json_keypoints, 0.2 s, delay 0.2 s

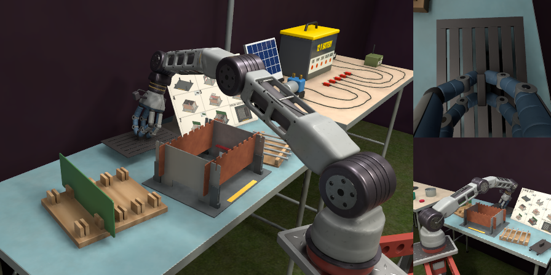R 598 -714 64, 34 13 -93, 36 -93 0, 5, tips 18 -11 146, 18 10 146, -18 10 146, -18 -11 146. Base. Camera 972 585 681, -39 -82 -42, -91 41 6
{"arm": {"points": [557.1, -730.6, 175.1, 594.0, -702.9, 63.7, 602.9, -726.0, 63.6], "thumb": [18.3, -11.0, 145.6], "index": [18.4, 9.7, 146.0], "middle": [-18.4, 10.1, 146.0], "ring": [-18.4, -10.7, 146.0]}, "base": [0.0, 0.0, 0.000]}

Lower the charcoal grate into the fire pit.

{"arm": {"points": [537.5, -697.0, 262.8, 575.1, -670.1, 151.7, 582.7, -688.6, 151.5], "thumb": [18.3, 16.9, 128.6], "index": [18.4, -31.0, 117.2], "middle": [-18.4, -28.8, 118.3], "ring": [-18.4, 29.3, 118.0]}, "base": [0.1, -0.1, 0.000]}
